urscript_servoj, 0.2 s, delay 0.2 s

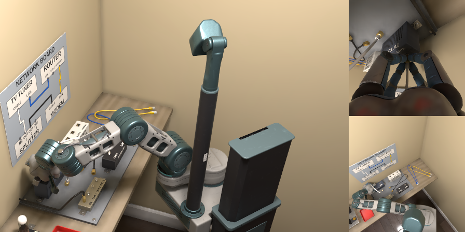R joints -81 -10 37 77 64 50 -8, 299 579 116, 58 -4 -81, 61 68 41, 11, tips 0 -14 156, 17 0 158, 0 16 157, -15 0 157. Torso joints 551. Base. Camera -909 912 1312, 64 -47 -61, -55 -83 7
servoj([-1.4072, -0.1802, 0.6405, 1.3354, 1.1257, 0.8703, -0.1399])
rq_move(238)
set_thumb([0.000, -0.014, 0.156])
set_index([0.017, 0.000, 0.158])
set_middle([0.000, 0.016, 0.157])
set_ring([-0.015, 0.000, 0.157])
set_torso([0.551])
set_base([0.000, 0.000, 0.0000])

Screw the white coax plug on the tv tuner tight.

servoj([-1.4445, -0.1339, 0.7562, 1.1452, 1.2815, 0.9188, -0.2213])
rq_move(255)
set_thumb([0.000, 0.000, 0.148])
set_index([-0.008, 0.000, 0.143])
set_middle([0.000, -0.005, 0.144])
set_ring([0.007, 0.000, 0.143])
